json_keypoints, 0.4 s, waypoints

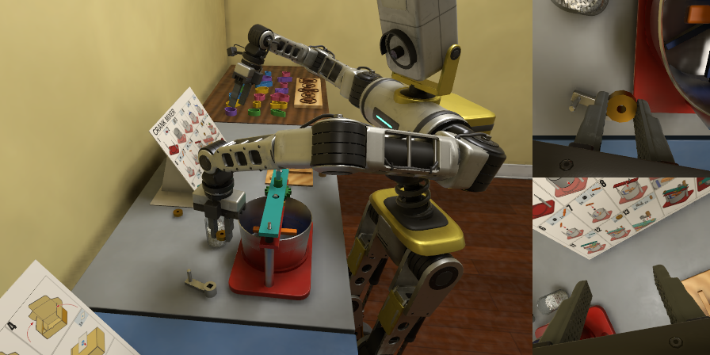R 406 -391 299, 38 1 -93, -53 -81 -23, 64. L 518 41 128, 1 -1 -100, -85 53 -1, 27. Base. Camera 567 745 705, -19 -84 -52, -98 22 0
{"right": {"points": [360.6, -392.4, 409.7, 428.3, -356.8, 308.2, 383.5, -424.9, 289.0]}, "left": {"points": [517.6, 42.1, 248.0, 498.5, 53.7, 127.8, 538.4, 28.9, 128.2]}, "base": [0.0, 0.0, 0.000]}

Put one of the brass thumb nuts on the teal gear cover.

{"right": {"points": [360.3, -392.3, 409.6, 428.0, -356.9, 308.1, 383.3, -424.9, 288.9]}, "left": {"points": [473.8, 83.3, 342.9, 455.9, 87.4, 222.9, 492.1, 79.0, 223.0]}}
